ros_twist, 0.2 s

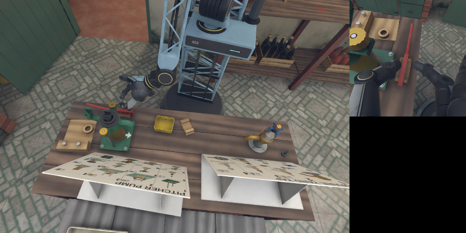R 554 -312 103, 22 -71 -67, -95 -30 0, 24, tips 0 -26 175, 30 121 161, 0 22 177, -30 122 160. Base. Camera 964 27 780, -50 -10 -86, -27 96 5

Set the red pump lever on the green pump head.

twist: {linear: {x: 0.024, y: -0.056, z: -0.083}, angular: {x: -0.12, y: -0.02, z: -0.34}}
gripper: {position: 0.027}
thumb: {thumb_x: 0.000, thumb_y: 0.000, thumb_z: 0.000}
index: {index_x: 0.000, index_y: 0.008, index_z: -0.001}
middle: {middle_x: 0.000, middle_y: 0.000, middle_z: 0.000}
ring: {ring_x: 0.000, ring_y: 0.000, ring_z: 0.000}
cmd_vel: {linear: {x: 0.000, y: 0.000}, angular: {z: 0.00}}
